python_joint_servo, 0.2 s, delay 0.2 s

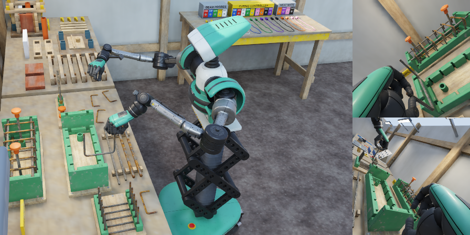R joints 48 54 -23 72 122 -72 -68, 577 -301 239, 26 51 -82, 37 73 57, 9, tips 18 30 106, 18 64 108, 6 43 74, -10 40 66, -21 39 60. L joints 88 66 -73 118 53 -73 57, 546 241 266, 18 2 -98, -98 -6 -18, 0, tips 18 -36 107, 19 -53 108, 7 -45 63, -10 -41 57, -20 -38 53. Torso joints 268. Base. Camera 696 1618 1284, -25 -80 -55, -97 25 7
right.servo_j([0.845, 0.940, -0.394, 1.264, 2.124, -1.255, -1.178])
right.gripper.move(0.009)
right.move_thumb(0.018, 0.030, 0.106)
right.move_index(0.018, 0.064, 0.108)
right.move_middle(0.006, 0.043, 0.074)
right.move_ring(-0.010, 0.040, 0.066)
right.move_little(-0.021, 0.039, 0.060)
left.servo_j([1.543, 1.160, -1.275, 2.053, 0.929, -1.271, 0.990])
left.gripper.move(0.000)
left.move_thumb(0.018, -0.036, 0.107)
left.move_index(0.019, -0.053, 0.108)
left.move_middle(0.007, -0.045, 0.063)
left.move_ring(-0.010, -0.041, 0.057)
left.move_little(-0.020, -0.038, 0.053)
torso.move(0.268)
base.move(0.000, 0.000, 0.000)

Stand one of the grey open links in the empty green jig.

right.servo_j([0.845, 0.943, -0.392, 1.268, 2.126, -1.255, -1.176])
right.move_index(0.018, 0.064, 0.107)
left.servo_j([1.588, 0.838, -1.326, 1.931, 0.826, -1.399, 1.140])
left.move_thumb(0.021, -0.058, 0.092)
left.move_index(0.024, -0.033, 0.091)
left.move_middle(0.006, -0.044, 0.063)
left.move_little(-0.020, -0.038, 0.054)
